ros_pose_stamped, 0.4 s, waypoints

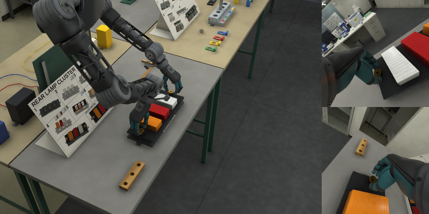R 249 -81 75, -1 0 -100, -48 -87 0, 32, tips 15 23 125, 24 70 125, 6 70 125, -10 40 66. L 334 219 74, 0 -1 -100, -96 27 0, 33, tips 15 -22 124, 24 -71 125, 7 -71 125, -10 -40 66. Base. Camera 587 -1223 1280, -15 73 -67, 98 20 0
right_pose: {position: {x: 0.2494, y: -0.0810, z: 0.0749}, orientation: {x: 0.968, y: -0.250, z: -0.006, w: 0.000}}
right_gripper: {position: 0.0318}
right_thumb: {thumb_x: 0.0148, thumb_y: 0.0231, thumb_z: 0.1245}
right_index: {index_x: 0.0236, index_y: 0.0699, index_z: 0.1255}
right_middle: {middle_x: 0.0064, middle_y: 0.0698, middle_z: 0.1253}
right_ring: {ring_x: -0.0099, ring_y: 0.0401, ring_z: 0.0656}
left_pose: {position: {x: 0.3344, y: 0.2190, z: 0.0735}, orientation: {x: 0.605, y: -0.796, z: 0.002, w: 0.004}}
left_gripper: {position: 0.0332}
left_thumb: {thumb_x: 0.0150, thumb_y: -0.0224, thumb_z: 0.1244}
left_index: {index_x: 0.0239, index_y: -0.0706, index_z: 0.1252}
left_middle: {middle_x: 0.0067, middle_y: -0.0706, middle_z: 0.1252}
left_ring: {ring_x: -0.0100, ring_y: -0.0401, ring_z: 0.0659}
base: {forward: 0.0000, left: 0.0000, turn_left: 0.000}

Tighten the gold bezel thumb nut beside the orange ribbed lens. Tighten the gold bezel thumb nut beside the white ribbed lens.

right_pose: {position: {x: 0.2505, y: -0.0796, z: 0.0699}, orientation: {x: 0.981, y: -0.193, z: -0.006, w: 0.000}}
right_thumb: {thumb_x: 0.0149, thumb_y: 0.0235, thumb_z: 0.1247}
right_index: {index_x: 0.0236, index_y: 0.0691, index_z: 0.1256}
right_middle: {middle_x: 0.0064, middle_y: 0.0699, middle_z: 0.1254}
right_ring: {ring_x: -0.0099, ring_y: 0.0402, ring_z: 0.0653}
left_pose: {position: {x: 0.3334, y: 0.2203, z: 0.0673}, orientation: {x: 0.657, y: -0.754, z: -0.002, w: -0.001}}
left_gripper: {position: 0.0337}
left_thumb: {thumb_x: 0.0156, thumb_y: -0.0223, thumb_z: 0.1241}
left_ring: {ring_x: -0.0101, ring_y: -0.0408, ring_z: 0.0653}
base: {forward: -0.0004, left: 0.0000, turn_left: 0.000}
